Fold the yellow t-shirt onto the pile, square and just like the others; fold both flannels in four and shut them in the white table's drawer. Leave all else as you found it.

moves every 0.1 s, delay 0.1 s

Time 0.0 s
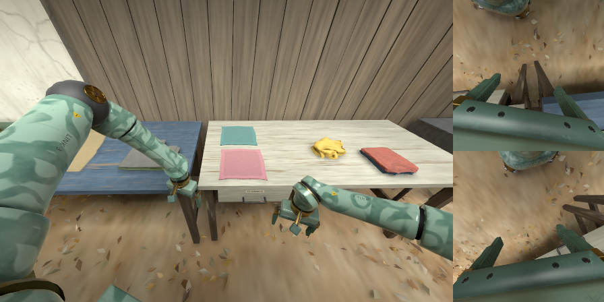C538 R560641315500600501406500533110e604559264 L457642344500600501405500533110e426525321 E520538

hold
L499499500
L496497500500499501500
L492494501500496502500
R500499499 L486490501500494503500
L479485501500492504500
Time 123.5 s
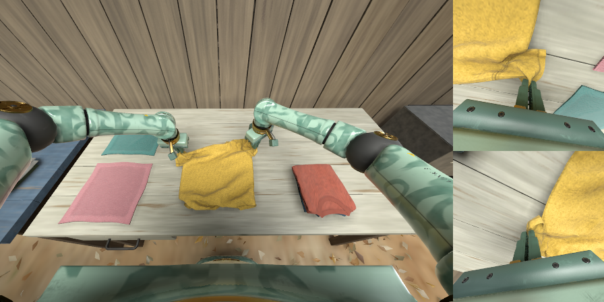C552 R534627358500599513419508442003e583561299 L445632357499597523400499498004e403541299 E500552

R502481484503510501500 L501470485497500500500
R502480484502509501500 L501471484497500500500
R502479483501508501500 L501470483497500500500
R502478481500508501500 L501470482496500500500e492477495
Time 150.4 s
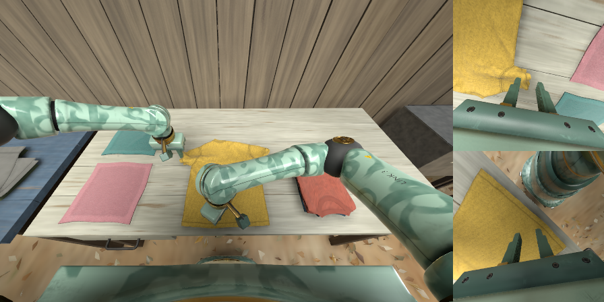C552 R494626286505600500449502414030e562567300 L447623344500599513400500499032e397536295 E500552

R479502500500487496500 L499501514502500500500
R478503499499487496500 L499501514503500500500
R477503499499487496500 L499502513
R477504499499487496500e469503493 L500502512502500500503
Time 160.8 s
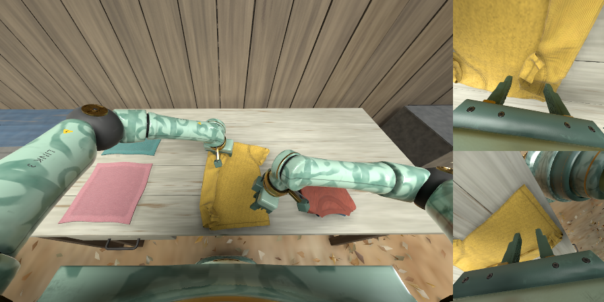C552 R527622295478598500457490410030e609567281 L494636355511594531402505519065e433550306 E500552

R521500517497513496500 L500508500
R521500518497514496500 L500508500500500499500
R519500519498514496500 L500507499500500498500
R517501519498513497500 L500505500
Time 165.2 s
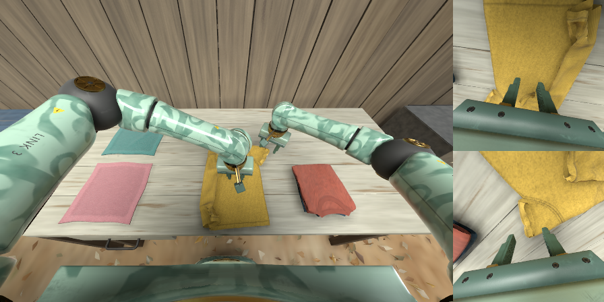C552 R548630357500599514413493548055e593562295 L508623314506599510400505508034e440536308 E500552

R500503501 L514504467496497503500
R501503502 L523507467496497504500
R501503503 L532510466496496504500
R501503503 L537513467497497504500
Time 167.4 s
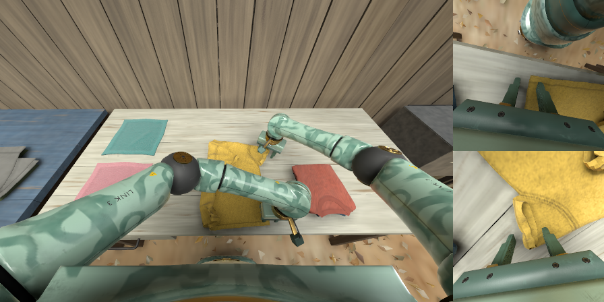C552 R549644361500599513413493548055e586568295 L539645286493600500400493499034e474568290 E500552

L496502500
R501499499500500500490 L496502500500500500492
R501499499500500500490 L495502500
R501500499500500500491 L495502500500500500495
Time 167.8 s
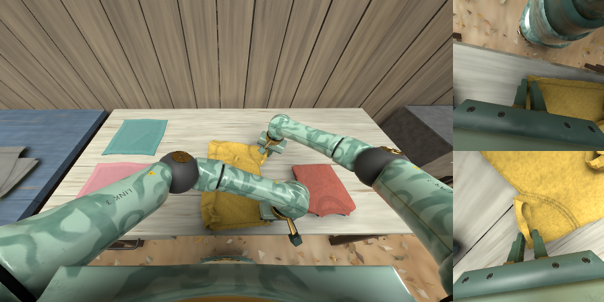C552 R550644360500599514413493548017e587568294 L537645286493600499400493499008e472568291 E500552

R501500499500500500491 L494502500
R501500499500500500495 L495502500
R501500499
R501500499
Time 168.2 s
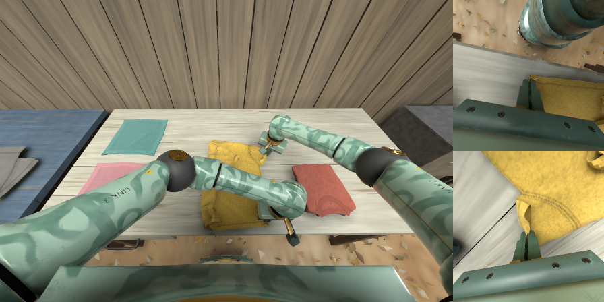C552 R550644360500599514413493548003e587568294 L536645286493600499400493499002e471568292 E500552

L498502500
hold
hold
R496489500501498499500 L497496500501500498500
R492477500502496499500 L495490500501500495500
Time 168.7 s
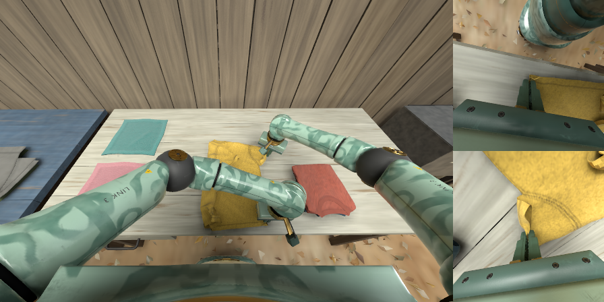C552 R550644360500599514413493548003e588568294 L535645285493600499400493499002e470568293 E500552

R488473499503494499500 L494487499500500493500
R486475499503494499500 L494487500499500493500
R485478499503493499500 L494489500499500494500
R484481499503493499500 L493490499500500494500
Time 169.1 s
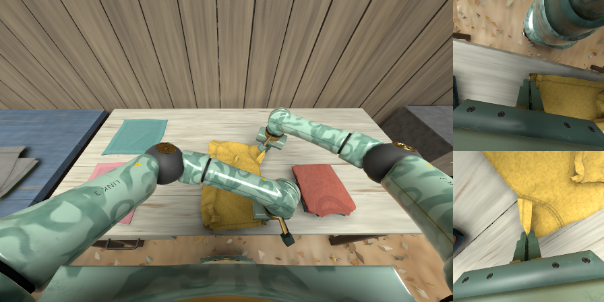C552 R545633360500598519409492540003e590564295 L533640286503600500400503499002e462566297 E500552

R482484499503492498500 L492491499500500494500
R480486499503492498500 L491492499500500494500
R478487499502491497500 L490494499500500494500
R476488499502490496500 L489495500500500495500
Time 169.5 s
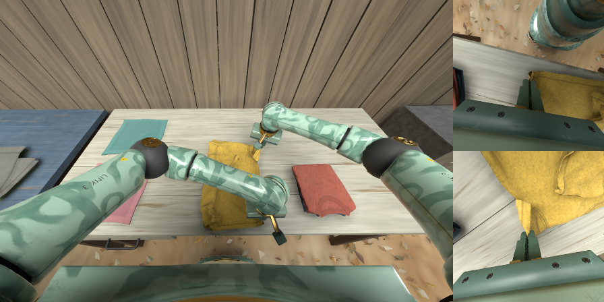C552 R538627360500597523405494529003e587562297 L530637285512599500401512499002e453566299 E500552

R475489499502490496500 L489495500500500495500
R475492499502490496500 L488495499500500494500
R474493499502490495500 L488497499500500494500
R474495499502491495500 L488498499500500494500
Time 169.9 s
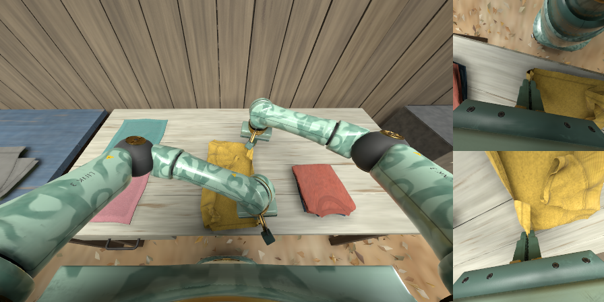C552 R527623359503597526401499515003e579561301 L525635285520598501402520499002e443567300 E500552

R475498499502491495500 L488498499500500493500
R475500499502491495500 L488499499500500493500
R475501498503491495500 L489500499499500493500
R475502499503491494500 L489501499499500493500
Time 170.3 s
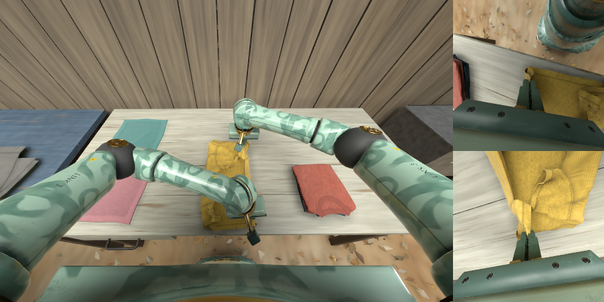C552 R516622359507595529400506501003e569561302 L519634285530596500404530499002e432569298 E500552

R475503499502491494500 L488501500500500493500
R475504499501492494500 L488501499500500493500
R477505499501492494500 L490502499500500493500
R480506499502492494500 L491502499500500493500
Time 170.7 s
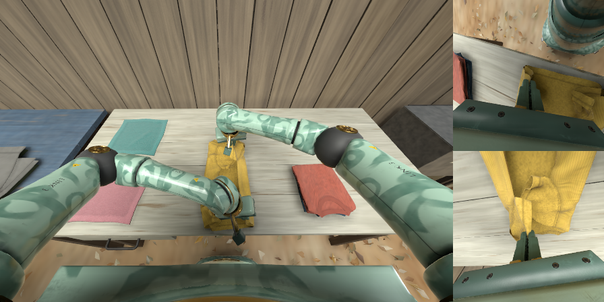C552 R506624359511594532401514491003e560561303 L515635285538592500408538498002e424571296 E500552

R482508499502491494500 L492503500500500493500
R484510499501491494500 L493504500500500493500
R485515499500492494500 L493506499500500493500
R486518499500492493500 L494508499500500493500
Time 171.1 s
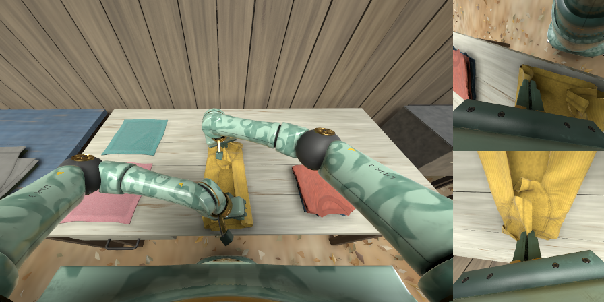C552 R498628359516592535406525477003e547563301 L511637285548587500413548498002e413575290 E500552

R487521499500491493500 L494510499500500492500
R490521499500492494500 L495509500500500493500
R494514499 L497505500501500496500
R498505500501498499500
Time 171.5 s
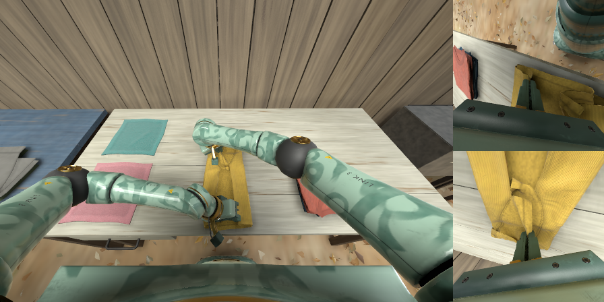C552 R493636359520591536411532468003e538565298 L509640285557582500418557498002e408577286 E500552

L501500499500500500500
hold
hold
hold
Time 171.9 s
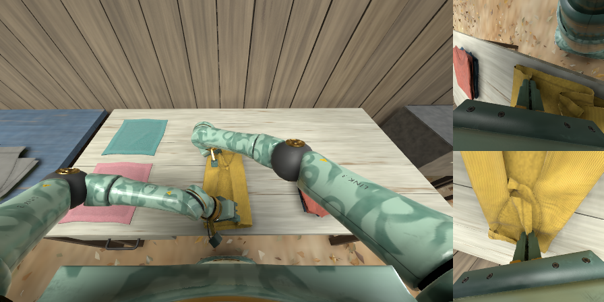C552 R493638359520591537412533466003e537565297 L509641285557582501418557499002e407578285 E500552

hold
R503500499 L497500500500500498500
R505500499 L494501500500500497500
R505500500 L492501499500500497500
R504500500499500500500 L493501499500500497500
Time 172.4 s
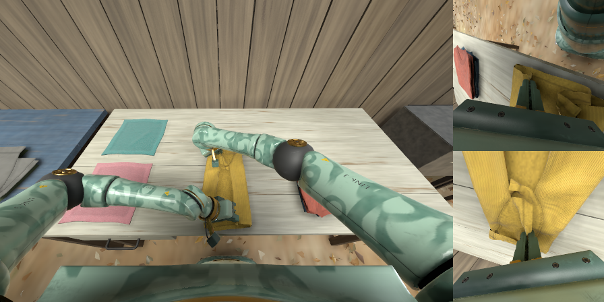C552 R494638359520591537412533467003e539566297 L507641285559580501420559499002e404577283 E500552

R504500500 L494501499
R503500500500500500510 L496500499500501499510
R501500499500500500504 L497499500500501500505
R500499499500500500504 L497499500500500500503
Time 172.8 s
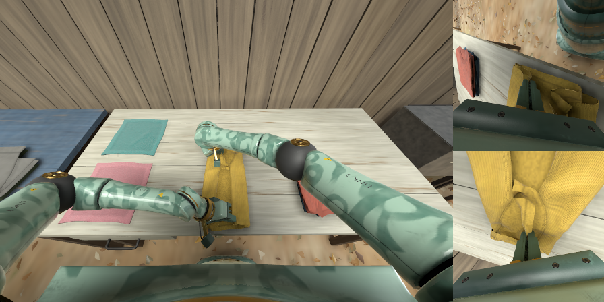C552 R495638359520591537412533466013e540566298 L505642285561579501421561499009e402577282 E500552

L498498500500500501500
R499498500500500500507 L498497499500500502510
R498498500 L498497500500500502500
L497498500500500502500
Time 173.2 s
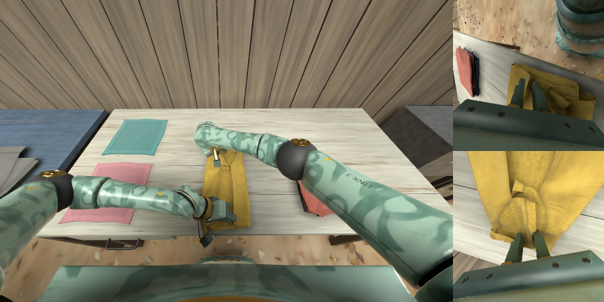C552 R495638359520591537412533466022e539566298 L504641285560580500420560499016e402576283 E500552

R497499500500501500500 L496498500500500503500
R495500500501502501503 L494497500500500503505
R492500501501502502500 L491497499500500504500
R490499502501503503500 L488498499500500505500
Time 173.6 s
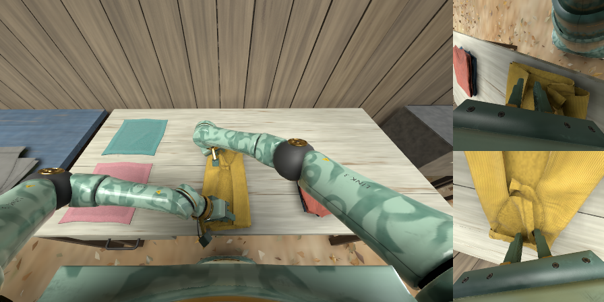C552 R493638359520591537411532468025e536566297 L501640285557582500418557499021e401574284 E500552

R488499502501504503500 L487498500500500505500
R488499502501503504500 L487497500500500505500
R492499502 L491498499500500504500
R498499501500501501500 L497499499
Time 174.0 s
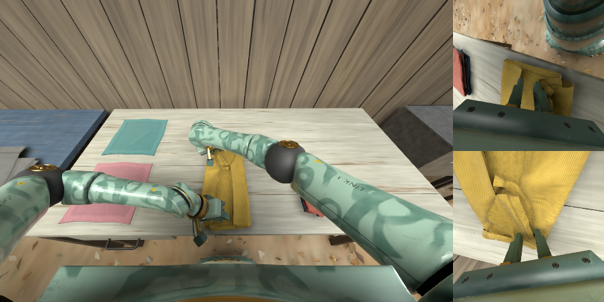C552 R489637360517591537408528473025e532565295 L496639285551586500414551499021e399571284 E500552

L500500500
hold
hold
R500499500 L499498499
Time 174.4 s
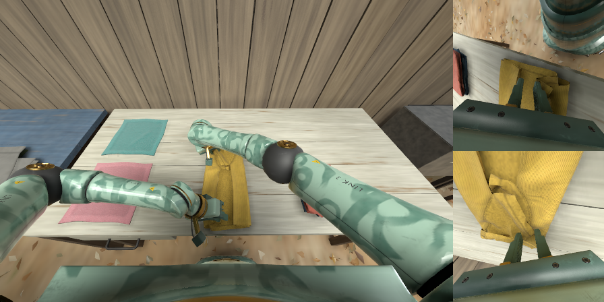C552 R488637360517592537408528473025e531565295 L496639285550587500413550499021e399571284 E500552

R501491499499501502500 L493492500500500504500e499490506
R502483498498501504500e519492511 L486486502500500508500e499483510
R505480498498501504500e523491513 L483484504500500509500e498480511
R506481498498502504500 L483484505500500509500
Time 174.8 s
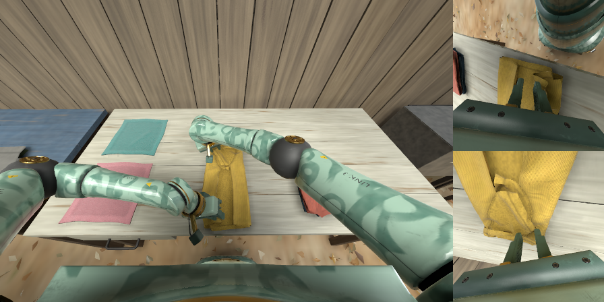C552 R489633360514593535407524474025e535563297 L492635285544590500410544499021e398568286 E500552

R507483498497503504500 L482485506500500509500
R509484498497503504500 L481485508500500508500
R511487497498502505500 L481487509500500507500
R512488496498502505500 L482488510500500507500
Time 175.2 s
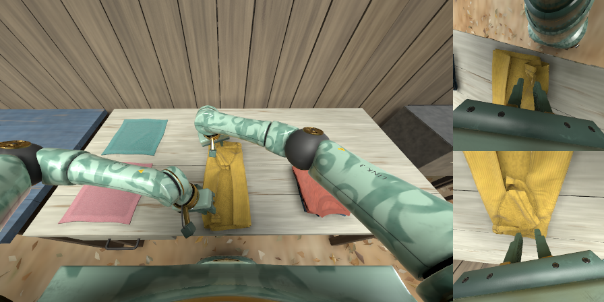C552 R492626359509594532404517476025e544561301 L484628288533594500406533499021e396559290 E500552

R516489496498503504500 L481489513501500507500
R519490496497504504503 L481490517502500506503
R523491495497504504500 L480490521502500506500
R527491494498504504500 L481490524502500506504
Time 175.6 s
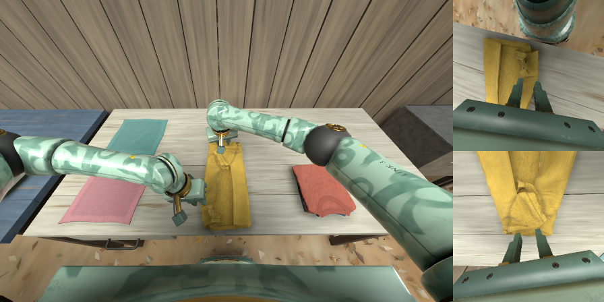C552 R501621357504596528402509481028e559560303 L475623296523597502403523499024e393550290 E500552

R531491493498504504500 L480490527503500506500
R534492493497504504500 L480491529504499506500
R537493492497504504500 L479491532504499505500
R540494492497505503504 L479492536505500505505
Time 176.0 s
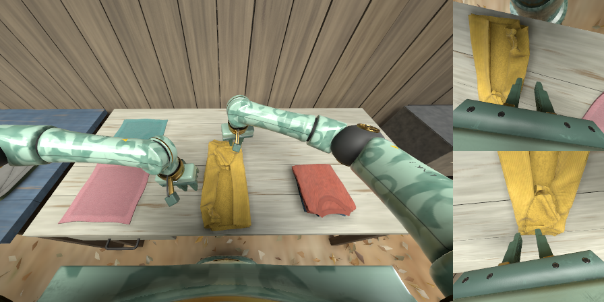C552 R515617354499597525401503487028e576559302 L466619308516599507401516500027e390544289 E500552

R543495492497505503500 L479492539505500505500
R546496491498505504500 L478493540505499504500
R549497490498505504500 L478494542506499503500
R547498490498505503500 L480495540506500503500
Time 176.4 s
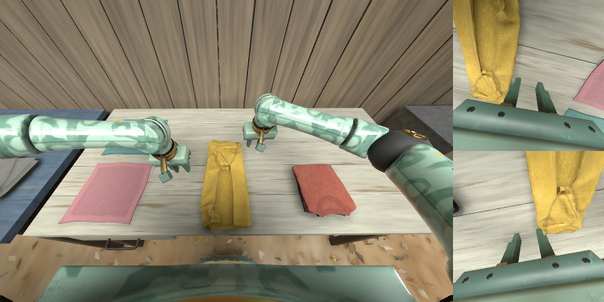C552 R534615350496597522400497494032e595558295 L456616326510598514401510500032e388541288 E500552

R529499494498504502500 L487497526504500502500
R510499498 L495499509502500501503
hold
hold
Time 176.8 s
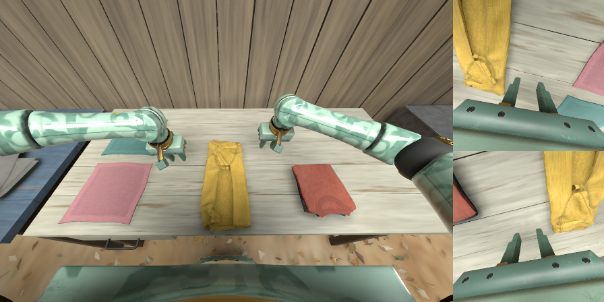C552 R542615349494598521400495498032e601558292 L453615332508598517400509501035e388540288 E500552

hold
R500500500
hold
hold
hold
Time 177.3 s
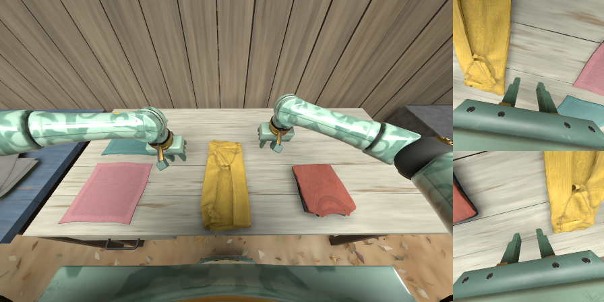C552 R542615349495598521400495498032e601558292 L453615332508598518400508501035e388541288 E500552

hold
B503500500
B508500500
B514500500
B518500500
